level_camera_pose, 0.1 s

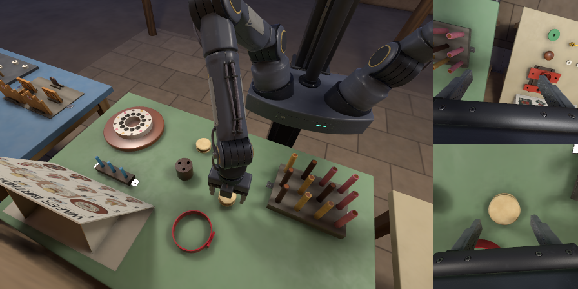R 50 606 286, 0 100 1, 96 0 -29, 82. L 583 355 230, 0 100 0, 96 0 -28, 110. Base. Camera 659, 2 78 62, 100 -3 0
R513651322500600501596500471082 L646589308500600500596500472110 B500500500

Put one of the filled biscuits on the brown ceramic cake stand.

R513652321500600500596500472082
